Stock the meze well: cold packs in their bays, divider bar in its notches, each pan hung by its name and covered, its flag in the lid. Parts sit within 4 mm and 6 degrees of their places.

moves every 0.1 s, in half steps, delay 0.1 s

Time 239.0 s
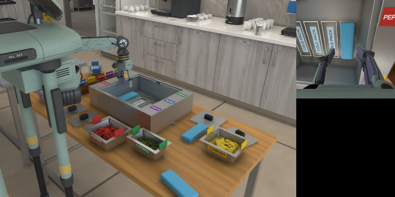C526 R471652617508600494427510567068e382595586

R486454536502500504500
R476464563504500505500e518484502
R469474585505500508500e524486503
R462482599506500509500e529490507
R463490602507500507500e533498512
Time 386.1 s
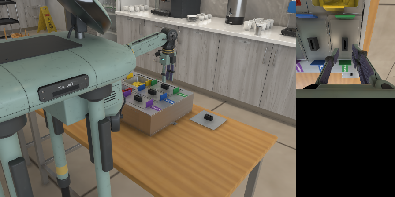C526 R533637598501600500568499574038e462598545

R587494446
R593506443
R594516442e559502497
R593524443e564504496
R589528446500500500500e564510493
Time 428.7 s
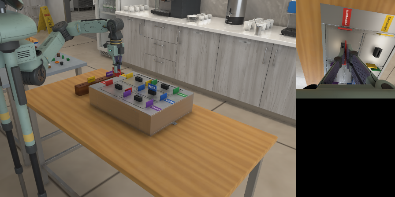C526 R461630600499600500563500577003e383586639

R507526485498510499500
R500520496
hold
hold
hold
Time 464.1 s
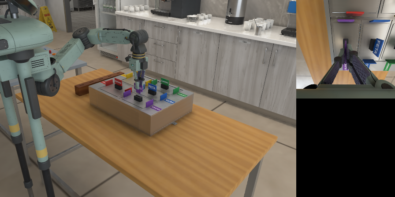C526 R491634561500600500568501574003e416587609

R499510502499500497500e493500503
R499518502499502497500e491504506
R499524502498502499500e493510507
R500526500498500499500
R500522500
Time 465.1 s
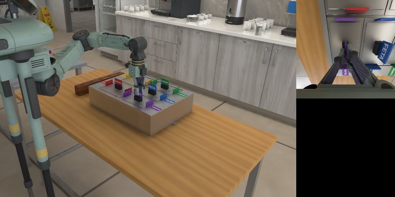C526 R491643561501600499568500573003e414591611

hold
R500502500500500500510
R500502500500500500508
hold
hold
hold
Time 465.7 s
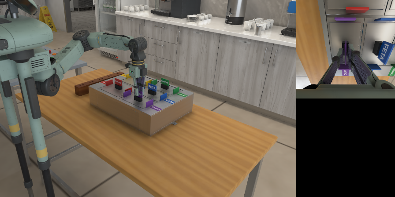C526 R491643561501600499568500573014e415591611

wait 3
R498492499
R498482499500500500540
R500464500500500500540
R502448501500500500540e499474490
R500426500500500500540e498462484
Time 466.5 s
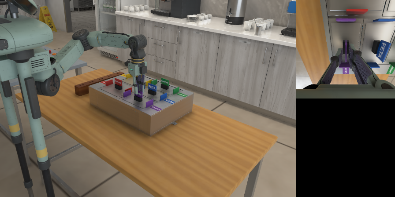C526 R491639561501600499568500573020e414589610

R497414498500500500540e497460482
R483414494500500500540e490464486
R466422490500500500540e478466490
R450440485500500500540e467470496
R444460483499500502540
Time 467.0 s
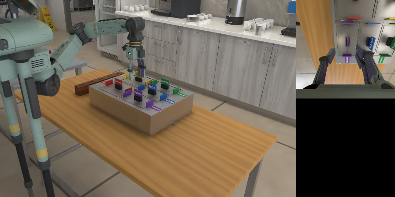C526 R486616560502600499568500573068e409578607

R449476486499500502540
R459486490501500503539
R472492492
R483496494
R492498497
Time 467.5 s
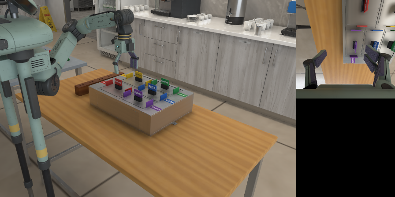C526 R475611556501600499568500573112e404576607

hold
hold
hold
hold
hold
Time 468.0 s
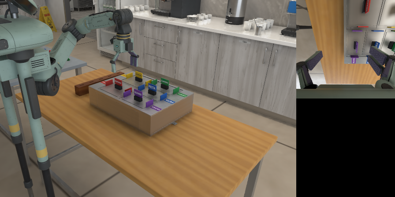C526 R474610556501600499568500573120e404576607

hold
hold
hold
hold
hold
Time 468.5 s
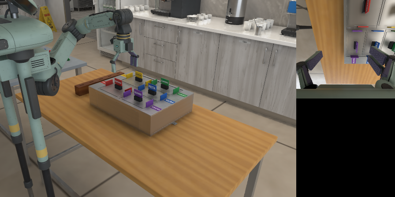C526 R474610556501600499568500573120e404576607

done
